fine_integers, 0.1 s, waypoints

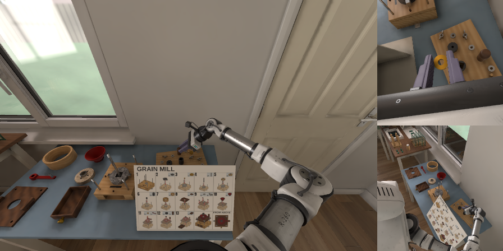R 737 146 194, -10 70 -71, 99 15 0, 23. Base. Camera 256 16 721, 79 15 -60, 18 -98 0
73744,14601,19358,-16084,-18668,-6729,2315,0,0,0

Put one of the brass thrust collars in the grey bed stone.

70121,23079,22358,-16164,-18627,-6726,0,55,-16,-1
